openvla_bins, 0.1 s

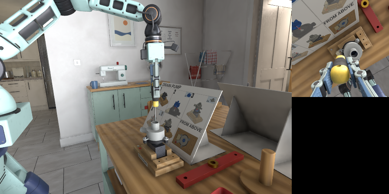R 38 -22 649, 5 98 20, 14 19 -97, 31. Base. Camera 374, -4 -98 -20

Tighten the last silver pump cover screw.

128 128 128 128 128 128 41 128 128 128
